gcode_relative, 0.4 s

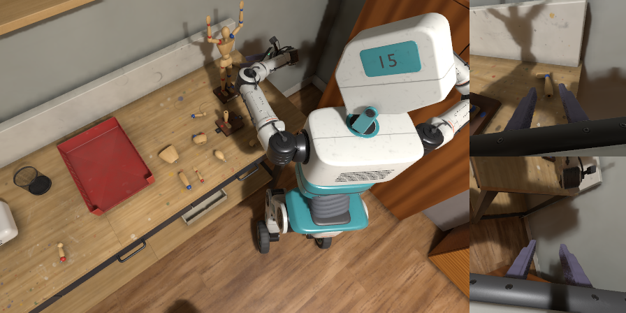R 476 -157 225, 50 50 -71, 79 8 61, 50. L 668 289 51, 47 70 -53, 83 -56 0, 47. Base. Camera -378 445 1040, 46 -5 -88, -8 -100 2

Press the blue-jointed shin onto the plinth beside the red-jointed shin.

T2 G91 G1 X8.2 Y12.7 Z-17.5 A-0.2 B0.2 C-0.2 S47.4
